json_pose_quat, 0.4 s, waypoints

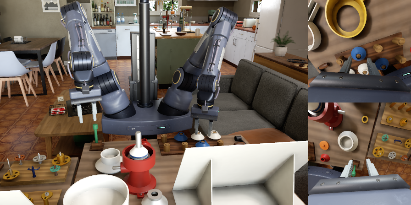R 362 -260 203, 0 0 -100, 27 -96 0, 40. L 323 221 92, 0 -1 -100, -42 -91 0, 45. Base. Camera 1280 -121 614, -93 12 -36, 13 99 0
{"right": {"position": [0.362, -0.260, 0.203], "rotation": [0.001, -0.991, -0.136, 0.002], "gripper": 0.040}, "left": {"position": [0.323, 0.221, 0.092], "rotation": [0.003, 0.976, -0.216, 0.000], "gripper": 0.045}, "base": [0.000, 0.000, 0.000]}

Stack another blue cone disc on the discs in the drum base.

{"left": {"position": [0.321, 0.226, 0.074], "rotation": [0.000, 0.977, -0.211, -0.003]}}
